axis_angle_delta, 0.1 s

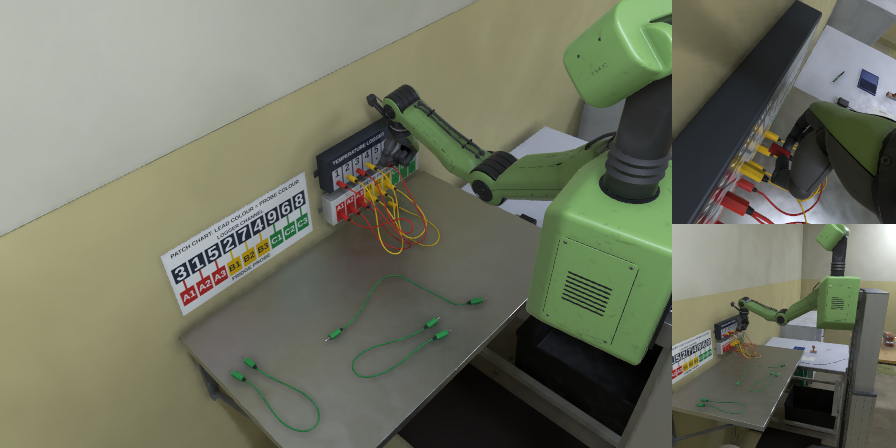R 667 -330 175, 25 40 -88, -7 -90 -43, 1, tips 20 35 106, 18 57 108, 6 45 62, -10 44 56. Base. Camera -61 646 1030, 53 -55 -65, -77 -64 -8

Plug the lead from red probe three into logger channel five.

position: 0.5 -0.1 0.1; rotation: 0.02 0.01 1.00 0.5; gripper: 0.0; thumb: 0.0 1.0 -0.5; index: 0.2 -1.1 -0.7; middle: 0.0 0.0 0.0; ring: 0.0 0.0 0.0
